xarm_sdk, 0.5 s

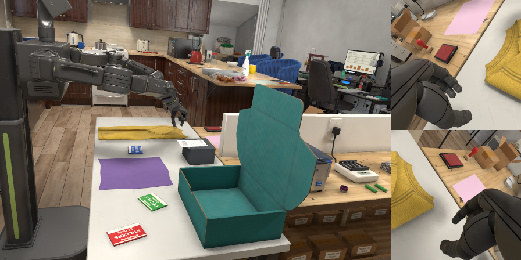R 627 -132 877, -1 0 -100, 92 38 -1, 17, tips 13 19 104, 13 60 105, 5 36 62, -8 34 55, -18 33 49. L 647 146 867, 0 0 -100, -92 39 0, 28, tips 13 -19 105, 18 -60 105, 4 -60 105, -10 -60 102, -24 -62 92. Base. Camera 296 -1446 1302, 29 90 -31, 96 -27 9
right.set_servo_cartesian([626.8, -131.7, 876.7, -179.6, -0.2, 112.5])
right.set_gripper_position(175)
right.move_thumb(12.7, 19.1, 104.2)
right.move_index(13.0, 60.3, 105.1)
right.move_middle(4.8, 36.4, 61.8)
right.move_ring(-8.4, 34.1, 54.8)
right.move_little(-18.1, 33.3, 49.3)
left.set_servo_cartesian([646.6, 145.7, 866.6, -180.0, 0.1, -112.9])
left.set_gripper_position(299)
left.move_thumb(12.9, -18.8, 104.6)
left.move_index(17.6, -59.7, 104.9)
left.move_middle(3.5, -59.9, 105.1)
left.move_ring(-10.3, -60.1, 101.9)
left.move_little(-23.6, -62.1, 92.1)
base.move(0.0, 0.0, 0.0)

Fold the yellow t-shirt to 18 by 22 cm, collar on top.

right.set_servo_cartesian([653.9, -82.4, 841.2, -179.9, -0.2, 112.5])
right.set_gripper_position(177)
right.move_thumb(12.2, 19.3, 104.9)
right.move_index(12.4, 60.1, 105.7)
right.move_middle(5.3, 36.4, 62.0)
right.move_ring(-8.4, 33.9, 55.2)
right.move_little(-17.7, 33.1, 50.1)
left.set_servo_cartesian([653.5, 97.6, 837.3, -179.1, -0.1, -111.8])
left.set_gripper_position(301)
left.move_thumb(13.0, -18.6, 104.7)
left.move_index(17.6, -58.9, 105.1)
left.move_ring(-10.4, -60.6, 102.0)
left.move_little(-23.5, -62.0, 92.1)
